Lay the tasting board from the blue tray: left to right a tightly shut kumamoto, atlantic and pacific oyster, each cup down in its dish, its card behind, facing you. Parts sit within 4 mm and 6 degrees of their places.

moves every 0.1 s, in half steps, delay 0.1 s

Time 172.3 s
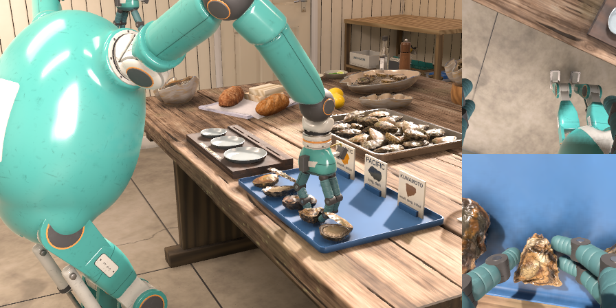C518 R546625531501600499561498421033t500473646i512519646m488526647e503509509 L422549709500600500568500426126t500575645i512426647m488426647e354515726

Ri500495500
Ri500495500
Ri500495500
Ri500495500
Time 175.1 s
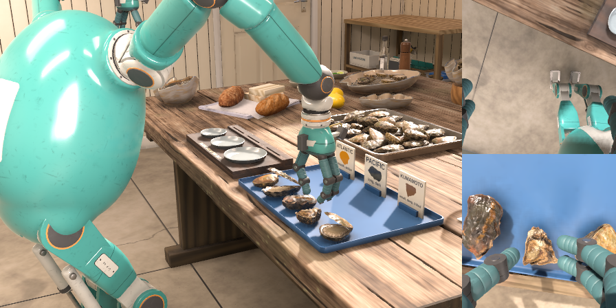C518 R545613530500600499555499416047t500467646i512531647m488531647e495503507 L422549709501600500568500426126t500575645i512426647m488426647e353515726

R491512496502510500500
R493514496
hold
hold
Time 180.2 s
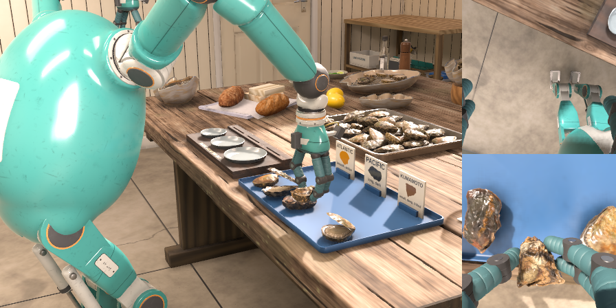C518 R542610530500600499550499413027t500475645i512513647m488524646e492501507 L422549709500600500568500427126t500575645i512426647m488426647e353514726

R471458586500522502500
R467478597500526500500
R466492601500528500500
R465502603500530500500e547522511
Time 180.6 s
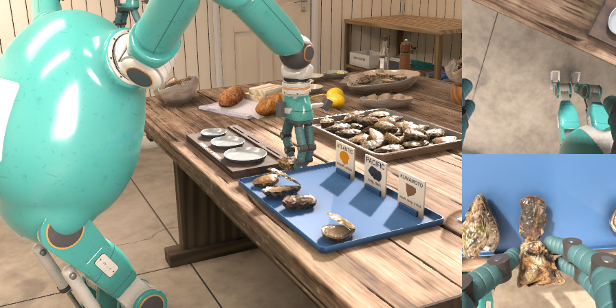C518 R535600551500600499532499405026t500475645i512513647m488524646e492497510 L422549709500600500568500426126t500575645i512426647m488426647e354514726

R465508603500530500500
R465508603502532500500
R466508601502534500500
R466508601500534500500
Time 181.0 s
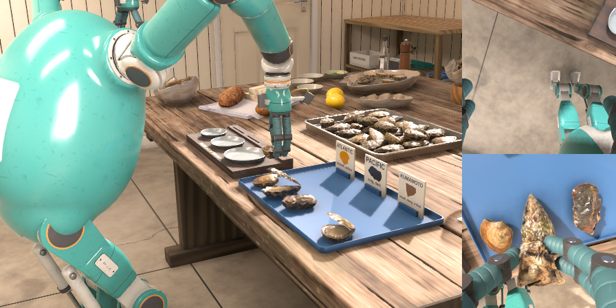C518 R528601571500600499513499401026t500475645i512513647m488524646e503504512 L422549709500600500568500426126t500575645i512426647m488426647e353514726

R466510601500536500500
R468508602502536500500
R467508604502536500500e589630579
R465508603500536500500e576618599
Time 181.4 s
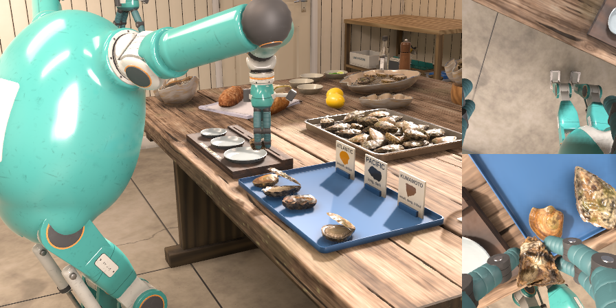C518 R519603596500600500484500401026t500475645i512513647m488524646e527534525 L422549709500600500568500426126t500575645i512426647m488426647e353514725

R465508603500536500500e561600616
R465510603500536500500e545582623
R464510603500536500500
R465506605502534500500
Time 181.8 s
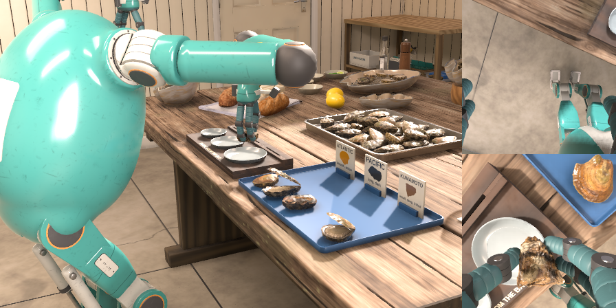C518 R511605618500600499458499409026t500475645i512513647m488524646e537553552 L422549709500600500568500426126t500575645i512426647m488426647e354514725

R465508603502534500500
R465508603500534500500
R465508603500532500500e490514614
R465508603502530500500e485494607
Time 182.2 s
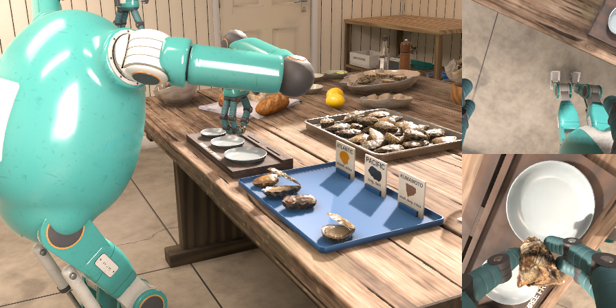C518 R503607641500600499437499423026t500475645i512513647m488524646e536560579 L422549709500600500568500426126t500575645i512426647m488426647e354514725

R466508601502528500500e478496604
R464508603502526500500
R465508603502524500500
R466508599502522500500
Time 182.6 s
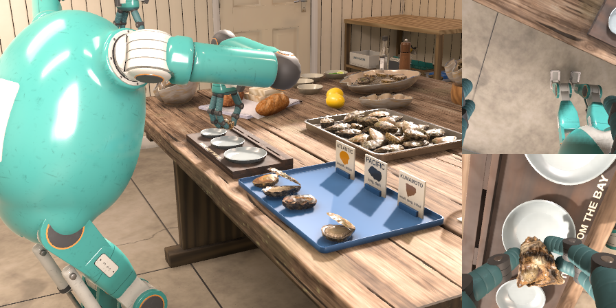C518 R495609664500600499422499438026t500475645i512513647m488524646e529560601 L422549709500600500568500426126t500575645i512426647m488426647e354515726

R467514593500520500500
R476522573500514500500
R485530546
R494522521
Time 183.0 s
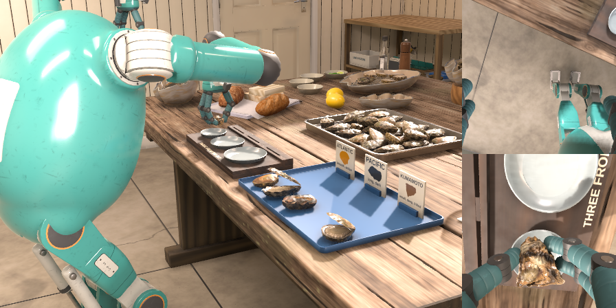C518 R489613682500600499415499448026t500475645i512513647m488524646e520561615 L422549709500600500568500426126t500575645i512426647m488426647e354515726

R499508506
hold
hold
R498504500
R498510502502498500500
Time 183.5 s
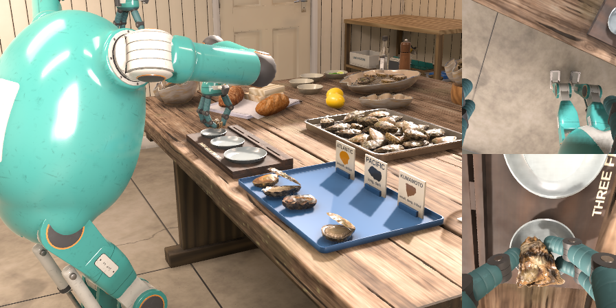C518 R488615683500600500415499448026t500475645i512513647m488524646e520562616 L422549709500600500568500426126t500575645i512426647m488426647e354515726

R498516502
R500520500500498500500
R500518500
R500512500t500508498i500493497m500494498
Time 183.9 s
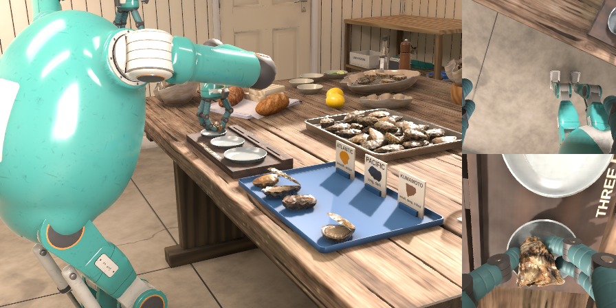C518 R488619683500600500416500446026t500475645i512513647m488524646e519564616 L422549709500600500568500426126t500575645i512426647m488426647e354515726

R500508500t500503499i500498499m500498499
Rt500499500i500501500m500501500
Rt500498500i500502500m500502500
R500502498t500497500i500503500m500503500
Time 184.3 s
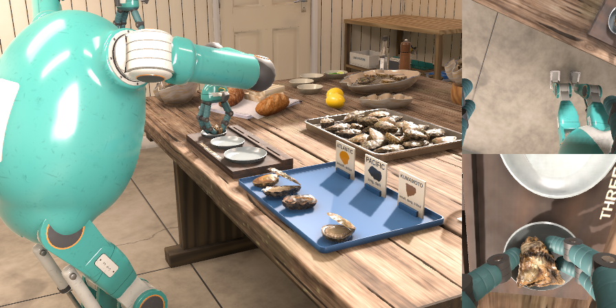C518 R488620684500600500416500446028t500474645i512514647m488525646e519565616 L422549709500600500568500426126t500575645i512426647m488426647e354515726

R500500498i500502500
R500498500t500496500i500503500m500503500
R500496500t500495500m500501500
R500494500t500493500i500505500
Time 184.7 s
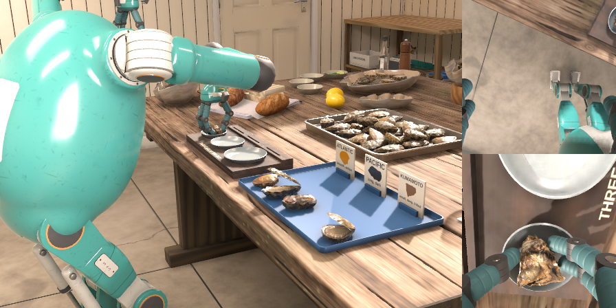C518 R488620683500600500416500446033t500472645i512517647m488528646e519565615 L422549709500600500568500426126t500575645i512426647m488426647e354515726

R502490500t500492500i500512499m500501500
R502486500t500492500
R502482500t500497501i500508500
R500480500t500504500m500501500
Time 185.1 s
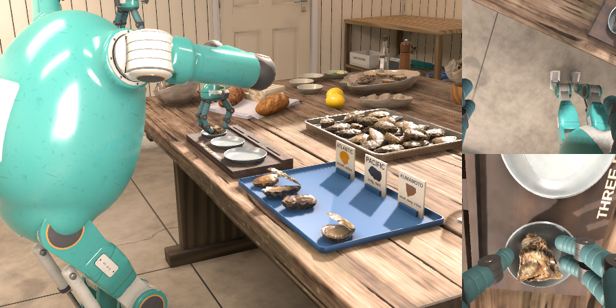C518 R488618683500600500415500447047t500464645i512527646m488529646e520563616 L422549709500600500568500426126t500575645i512426647m488426647e354515726

R500486500
Rt500504500
hold
hold
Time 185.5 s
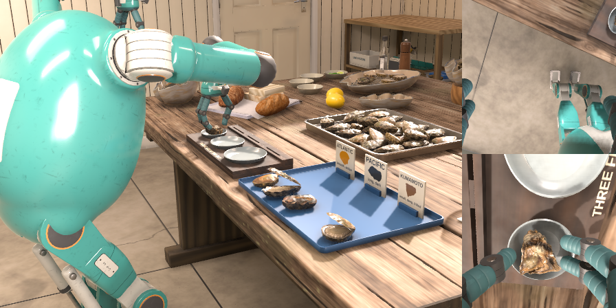C518 R488615683500600500415500447044t500469645i512529647m488529646e520562616 L422549709500600500568500426126t500575645i512426647m488426647e354515726

R502484492
R506470479500498500500t500496500i500505500m500505500
R517472452500488500500t500495500i500506500m500506500
R529484426500478502500
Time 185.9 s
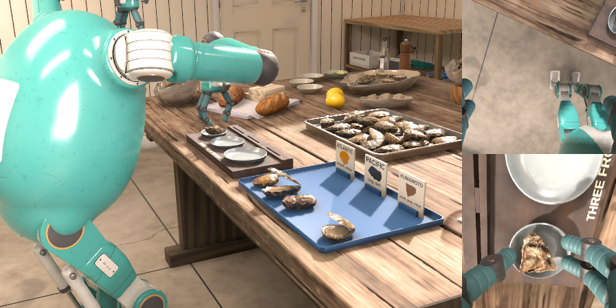C518 R490611678500600500418500443049t500466645i512532647m488532646e523560612 L422549709501600500568500426126t500575645i512426647m488426647e353515726

R533496413501470504500
R531500414501466504500
R530502420501464504500
R529502426499464504500
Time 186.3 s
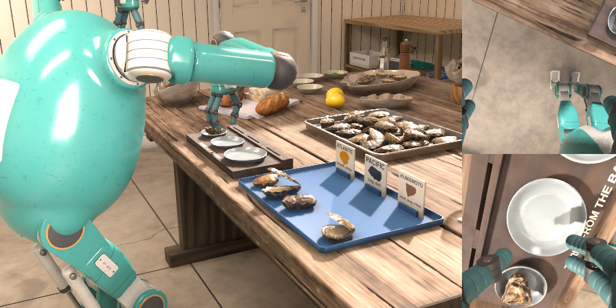C518 R497610660497600501434499425054t500464645i512535647m488535646e533560593 L422549709501600500568500426126t500575645i512426647m488426647e353515726

R526502428499464504500
R526502432499466504500
R526502432499466504500
R523502435499464504500
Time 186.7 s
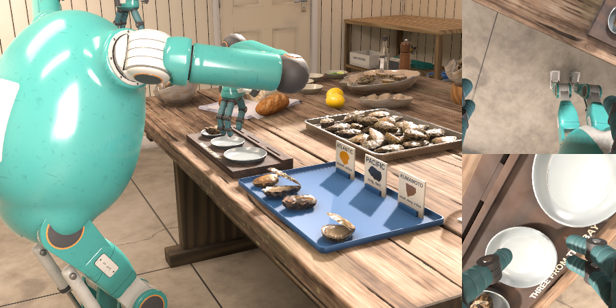C518 R502610646494600500453497412054t500464645i512535647m488535646e536559581 L422549709501600500568500426126t500575645i512426647m488426647e353515726

R523502435499464506500
R525502436499464506500
R525502436499464504500
R523502435497464504500
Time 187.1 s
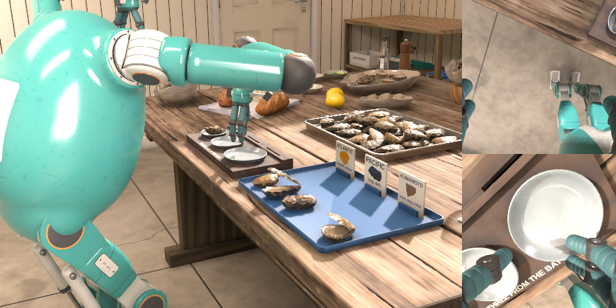C518 R508611630491600497482496402054t500464645i512535647m488535646e538556561 L422549709501600500568500426126t500575645i512426647m488426647e353515726

R523502435497466504500
R525502434497466504500
R526502432497464504500
R526502428497464504500
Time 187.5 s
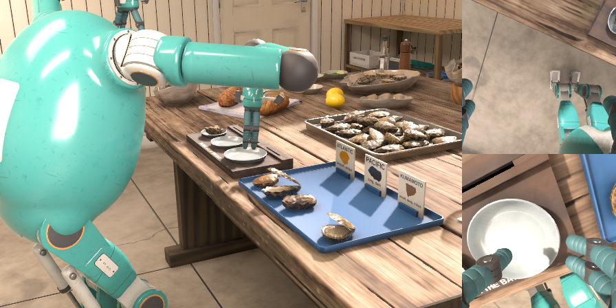C518 R514611616489599493509493401054t500464645i512535647m488535646e536550547 L422549709501600500568500426126t500575645i512426647m488426647e353515726

R527502424497464504500
R530502420497464504500e475452432
R531506416497466504500e469444431
R530512418497470504500
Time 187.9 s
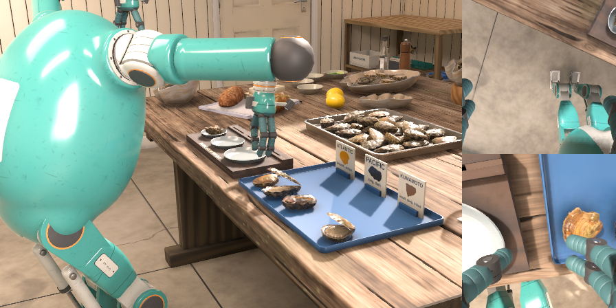C518 R521612598489599488535492407054t500464645i512535647m488535646e531540532 L422549709501600500568500427126t500575645i512426647m488426647e353514725

R523520435498480502500
R516526460
R508518481500498500500
hold
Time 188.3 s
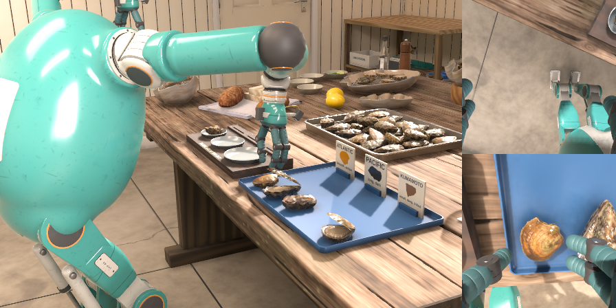C518 R524616588490599486543492410054t500464645i512535647m488535646e527535525 L422549709500600500568500426126t500575645i512426647m488426647e353514725

hold
hold
R494512499
R489524496
R491532496500498500500
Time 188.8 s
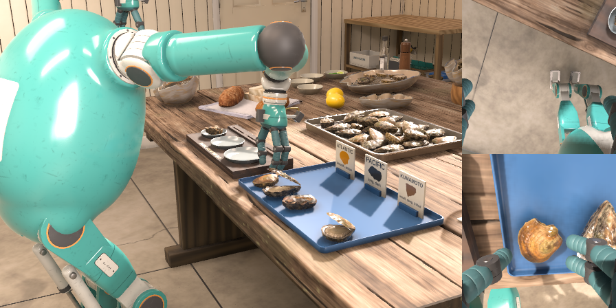C518 R523618587489598486543492410054t500464645i512535647m488535646e527536525 L422549709500600500568500426126t500575645i512426647m488426647e353514725

R496532499500498498500
R503532496
R503528494
R501518496
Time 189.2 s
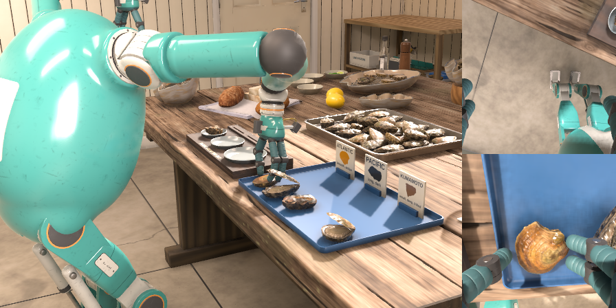C518 R523625587490599486544492411054t500464645i512535647m488535646e528540525 L422549709500600500568500426126t500575645i512426647m488426647e353514725

hold
hold
Rt500504501i500496500m500496501
Ri500495500
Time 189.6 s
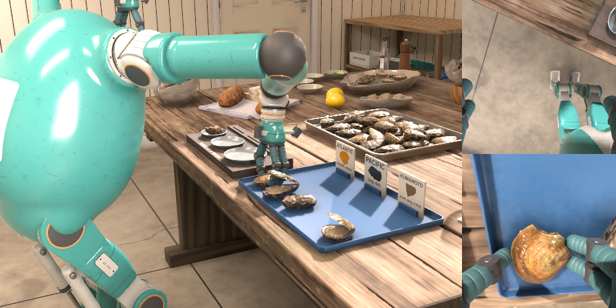C518 R523626586490599486544492411053t500465645i512535647m488535646e528540525 L422549709500600500568500426126t500575645i512426647m488426647e353514725

Rt500505500i500495500m500495500
Rt500502499i500499499m500498499
Rt500507498i500496499m500496499
Rt500511497i500493498m500493498
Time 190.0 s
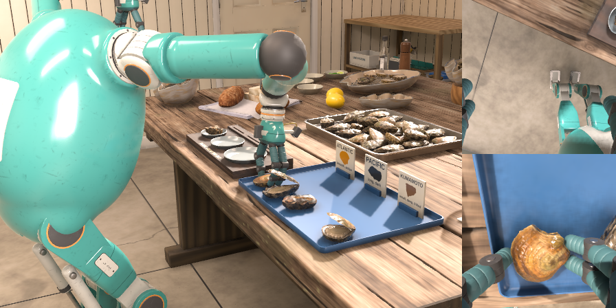C518 R523626586490599487544492411050t500466646i512533647m488533647e528540525 L422549709500600500568500426126t500575645i512426647m488426647e353514725

R502498500t500512497i500492498m500491498
R502492500i500491499
R500482500t500511498
R498470500
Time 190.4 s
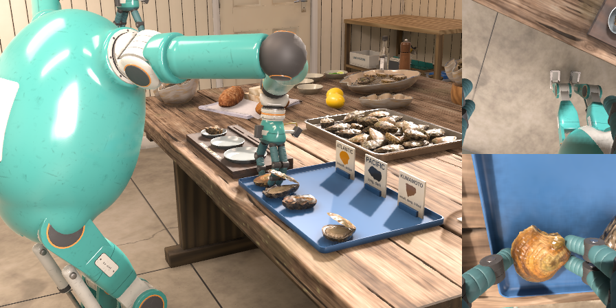C518 R523625586490599486544492411047t500468645i512532646m488533646e527539525 L422549709500600500568500426126t500575645i512426647m488426647e353514725

R500466500
R500478500
R500492500
hold
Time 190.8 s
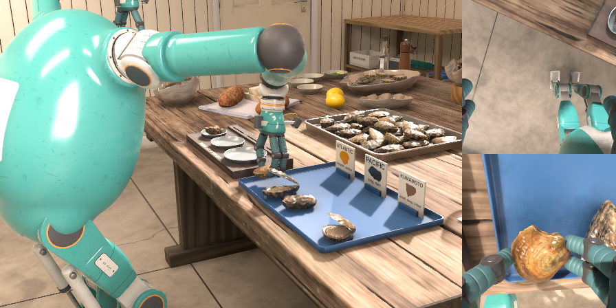C518 R523620586491599486544492411047t500468645i512532647m488533646e527536524 L422549709500600500568500426126t500575645i512426647m488426647e353514725

hold
R495484513
R490470529500506500500
R484472548498520500500
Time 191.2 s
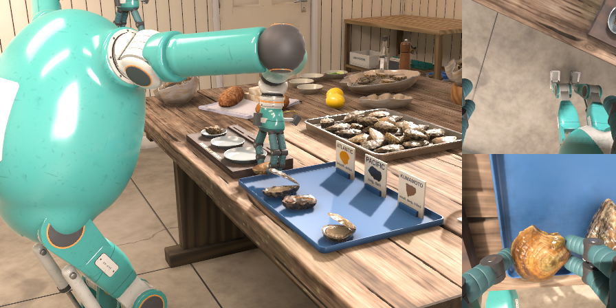C518 R522617589490599487543492410047t500468645i512532647m488533646e528537526 L422549709500600500568500426126t500575645i512426647m488426647e353514725

R479482563498532500500
R479488565500536500500
R480492559502538500500
R481494555502538500500e518522542
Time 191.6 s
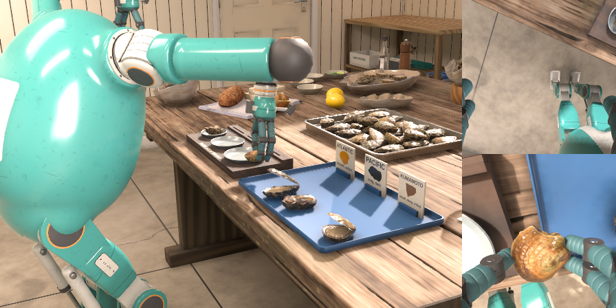C518 R517614603487599489518492402047t500468645i512532647m488533646e533545535 L422549709500600500568500426126t500575645i512426647m488426647e353514725

R481494553500538500500
R484494550500538500500
R484494548500538500500
R485496546500538500500
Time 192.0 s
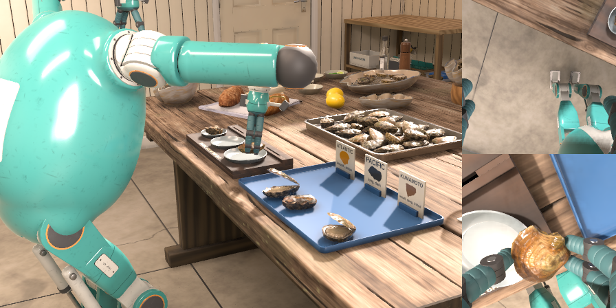C518 R514612613485599493492492401047t500468645i512532647m488533646e535549543 L422549709501600500568500427126t500575645i512426647m488426647e354515726

R485494546502538500500
R485494546502538500500
R485496546500538500500
R483496546500538500500
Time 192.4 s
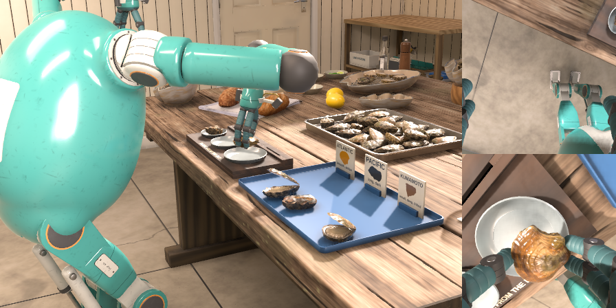C518 R510611624483599498461492408047t500468645i512532647m488533646e537553553 L422549709500600500568500427126t500575645i512426647m488426647e354515726

R483496548500538500500
R484494548502538500500
R484494548502538500500
R484494548500538500500
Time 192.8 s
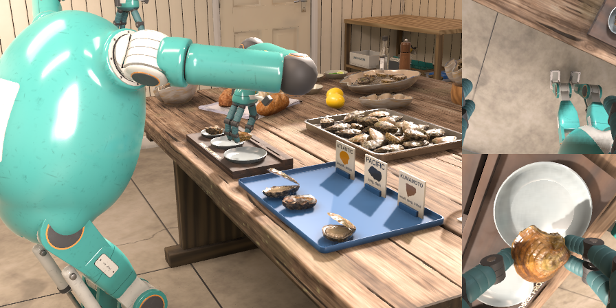C518 R506610634483599503439492421047t500468645i512532647m488533646e538556559 L422549709500600500568500426126t500575645i512426647m488426647e354515726

R482494549500538500500
R481496555502538500500
R481498557502538500500
R477504563500538500500
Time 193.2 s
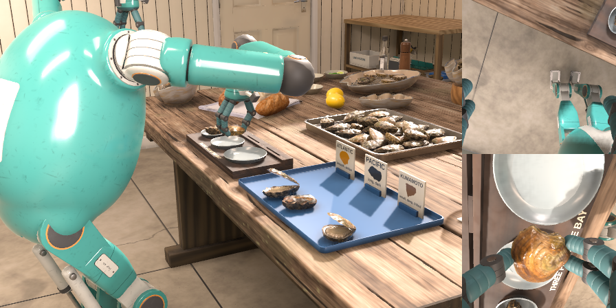C518 R502609647485599509417492444047t500468645i512532647m488533646e537559572 L422549709500600500568500426126t500575645i512426647m488426647e354515726

R477512563500536500500
R482528549500524500500
R490536533502512500500
R495526513
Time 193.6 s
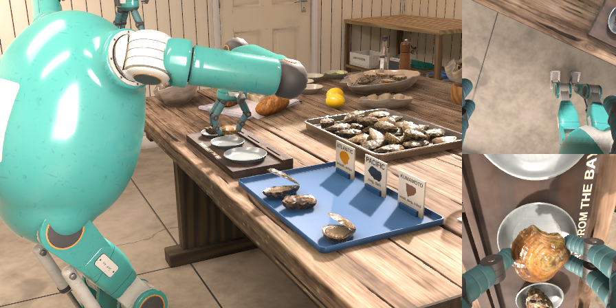C518 R498614657487599511409492460047t500468645i512532647m488533646e535563582 L422549709500600500568500426126t500575645i512426647m488426647e354515726

R499510504
R500502500500500500500
hold
hold
R502504500500498500500
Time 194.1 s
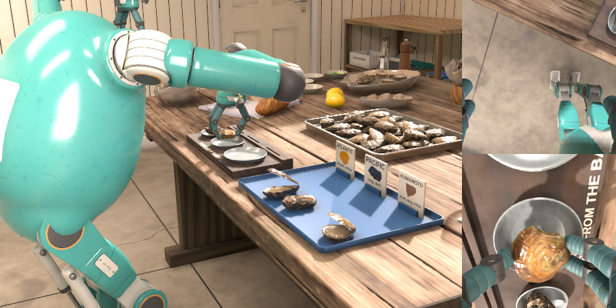C518 R498616658487598511408492461047t500468645i512532647m488533646e535565583 L422549709500600500568500426126t500575645i512426647m488426647e354515726

R502508500
R500516500500498500500
R500518500
R500516500
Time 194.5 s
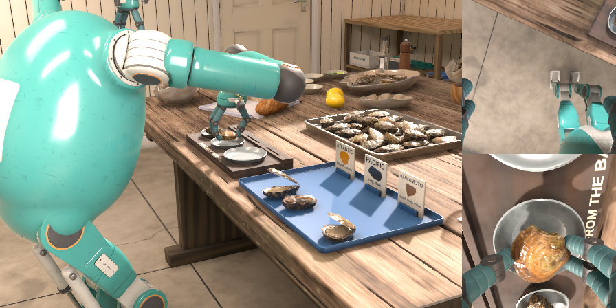C518 R498619658487598511409492460047t500468645i512532647m488533646e534566583 L422549709500600500568500426126t500575645i512426647m488426647e354515726

R500510500t500508499i500493499m500493499
R500506500t500503500i500498500m500498500
R500504500t500499500i500501500m500501500
R498502500t500498500i500502500m500502500
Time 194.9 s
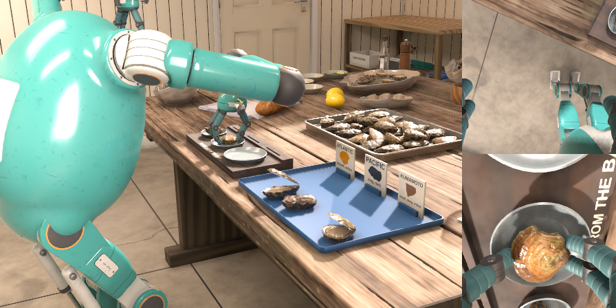C518 R498621658487598511409492460048t500468645i512532647m488533646e534567583 L422549709500600500568500426126t500575645i512426647m488426647e354515726

Rt500497500i500502500m500502500
Ri500502500
R500498500t500496500i500503500m500503500
R500496500m500502500
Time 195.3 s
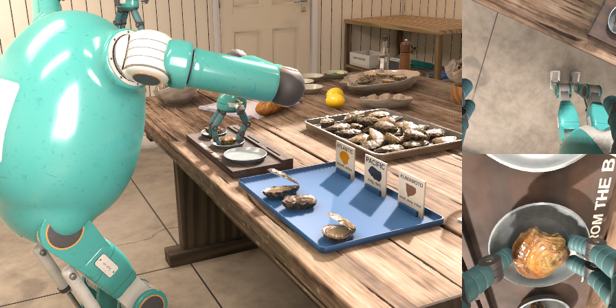C518 R498621658487598511409492460052t500466645i512535647m488535647e534567583 L422549709500600500568500426126t500575645i512426647m488426647e354515726

R500494500t500494500i500503500m500503500
R500490500t500494500i500504500m500503500
R502486500t500496500i500503500
R502482500m500502500
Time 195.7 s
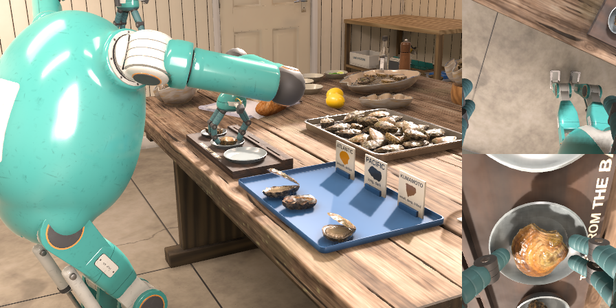C518 R497620658487598511409492460060t500461645i512538647m488538647e534567583 L422549709500600500568500426126t500575645i512426647m488426647e354515726

R500482500
R500488500
hold
hold
